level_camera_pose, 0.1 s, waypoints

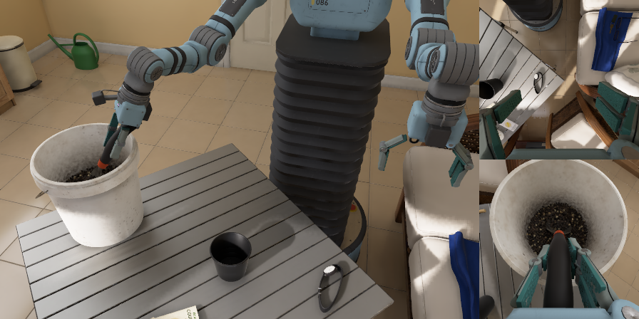R -310 566 744, -45 89 -8, -33 -8 94, 30. L 341 497 560, 0 100 0, 96 0 -27, 120. Camera 806, -1 63 77, 100 1 0
R423641436455589492467492594030 L585624390500600500596500473120

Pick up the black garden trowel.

R427634438450586491467491594001
